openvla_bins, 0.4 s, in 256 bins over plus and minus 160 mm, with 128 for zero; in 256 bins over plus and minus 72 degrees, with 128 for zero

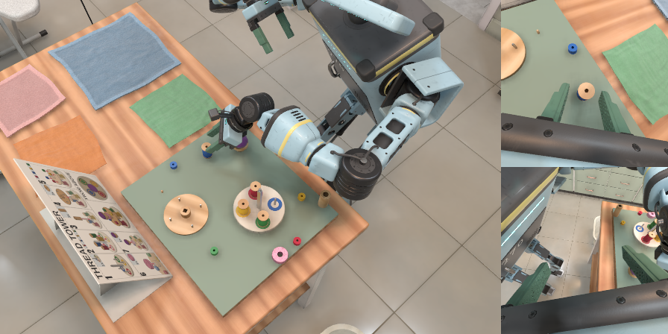R 81 -357 1290, 50 83 26, -55 54 -64, 110. L -114 -74 1319, -63 39 68, 2 -86 51, 46. Base. Camera 1202, 0 -51 -86

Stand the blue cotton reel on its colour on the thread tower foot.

128 128 128 128 128 128 255 124 126 134 128 128 128 107 128 128 128
